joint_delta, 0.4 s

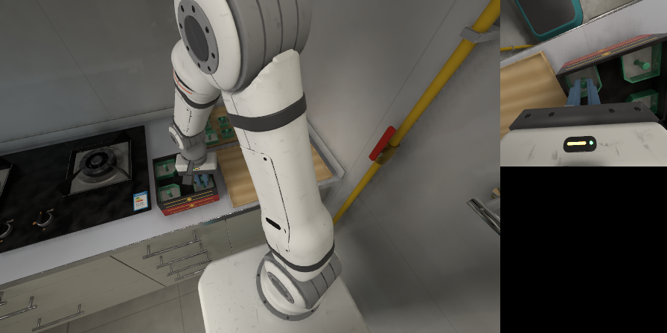R joints -22 18 131 0 30 37, 413 144 81, 0 0 -100, 25 97 0, 11. Torso joints 485. Base. Camera -7 126 688, 57 -19 -80, -32 -95 0

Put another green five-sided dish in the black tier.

R500500500500500500515 B500500500
